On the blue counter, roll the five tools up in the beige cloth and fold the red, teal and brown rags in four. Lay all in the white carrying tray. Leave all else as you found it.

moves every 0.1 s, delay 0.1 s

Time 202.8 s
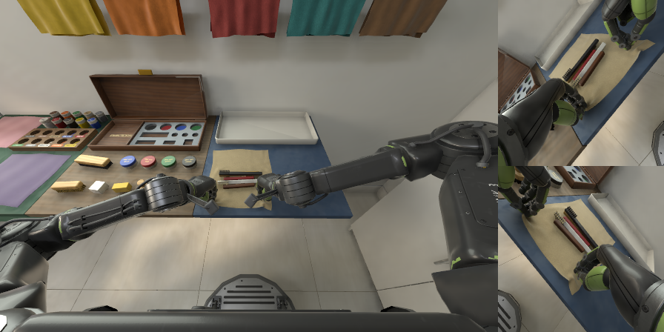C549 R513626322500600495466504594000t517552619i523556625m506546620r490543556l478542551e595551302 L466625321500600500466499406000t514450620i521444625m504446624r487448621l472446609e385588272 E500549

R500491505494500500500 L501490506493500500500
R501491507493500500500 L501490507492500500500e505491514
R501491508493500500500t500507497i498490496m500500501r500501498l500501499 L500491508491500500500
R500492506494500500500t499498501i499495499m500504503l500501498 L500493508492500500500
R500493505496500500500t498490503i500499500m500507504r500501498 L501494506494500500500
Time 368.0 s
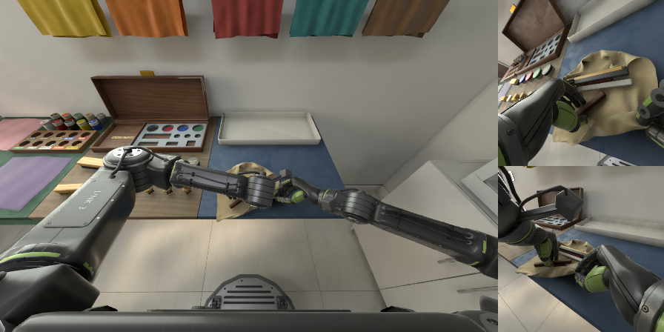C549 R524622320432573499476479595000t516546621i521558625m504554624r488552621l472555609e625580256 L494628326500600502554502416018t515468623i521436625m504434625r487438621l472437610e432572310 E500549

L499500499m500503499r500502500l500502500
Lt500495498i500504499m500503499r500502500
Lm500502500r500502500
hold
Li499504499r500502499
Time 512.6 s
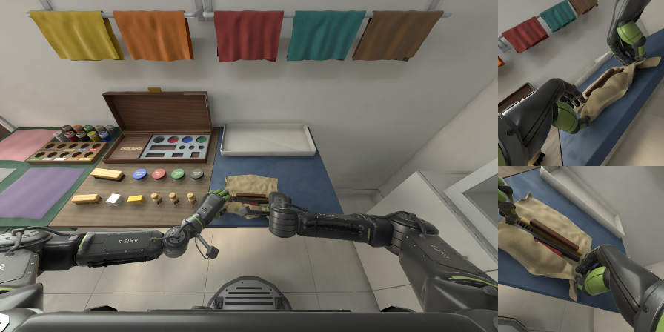C549 R521647320501600506516494599007t515539622i521560625m504562625r487559622l473561610e593601283 L477644327529581551460559430028t515474624i521431625m504431626r487430622l472428609e384591268 E500549

Rr500499500 Lt499506501
Rt500501500
hold
Rm500499500 Lt499506501
Rt500502500i500498500r500499500 Lt499507501
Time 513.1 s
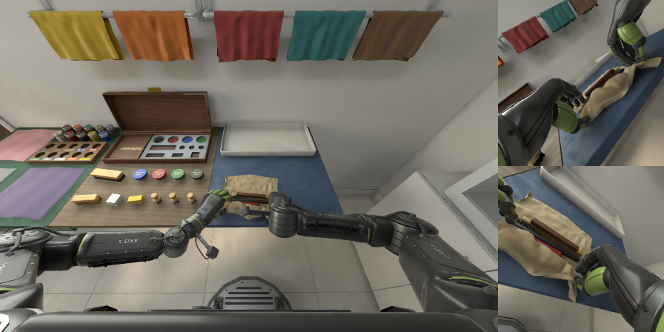C549 R521647320501600506516494599008t515538623i521560625m504561625r487557622l473559610e593601283 L477644327530581551460559430029t515474624i521431625m504431626r487430622l472428609e384591268 E500549

hold
Rm500498500l500499500
Rt500503499i500498499r500499500
Rl500499500 Lt499507501
Ri500498499l500499500 Lt499508501
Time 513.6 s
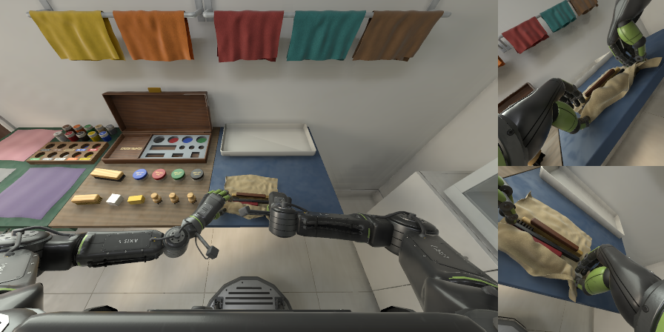C549 R521647320501600506516494599007t515538623i521559625m504561625r487556622l473558610e593601283 L477643327530581551460559430029t515475624i521431625m504431626r487430622l472428609e384591268 E500549

hold
hold
L500502499
hold
Lt499508500
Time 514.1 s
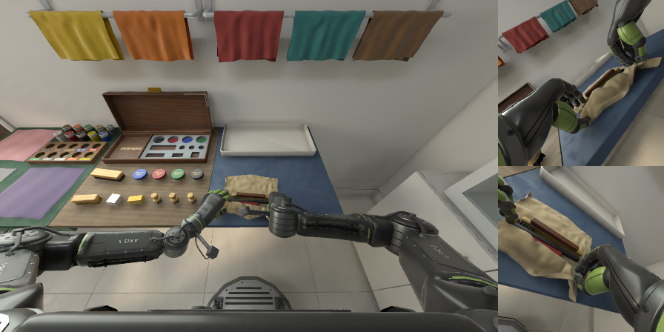C549 R521647320501600506516494599007t515538623i521559625m504561625r487556622l473557609e593601283 L477643327530581551460559430029t515475624i521431625m504431626r487430622l472428609e384591268 E500549

hold
Lt499509501
hold
hold
hold
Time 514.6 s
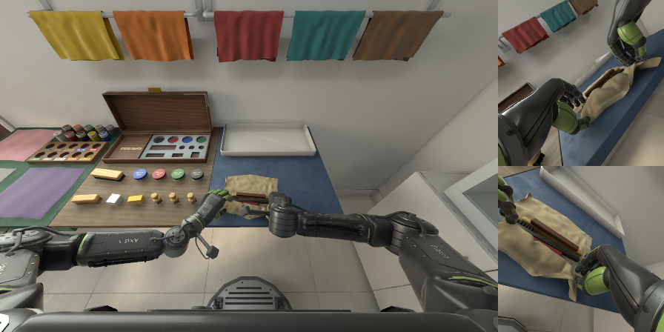C549 R521647320501600506516494599007t515538623i521559625m504561625r487556622l473557609e593601283 L477643327530581551460559430030t515475624i521431625m504431626r487430622l472428609e384591268 E500549

hold
R503501498 L499502499t498509501
R506501498 L498502499
R509501498 L497502498
R510500498 L496502498
R510500497 L496502499
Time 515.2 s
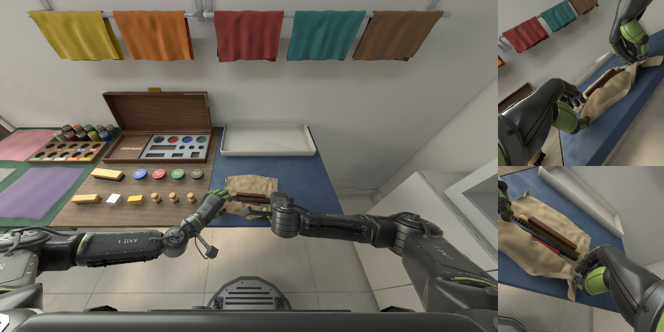C549 R523647320501600506516494599007t515538623i521559625m504561625r487556622l473557609e595601282 L476643327530581551460559430030t515475624i521431625m504431626r487430622l472428609e384590268 E500549

R511500497 L496502499
R510500498 L496502499
R510500498 L496502499
R508500498 Lt498510502
R506500499 L497502499
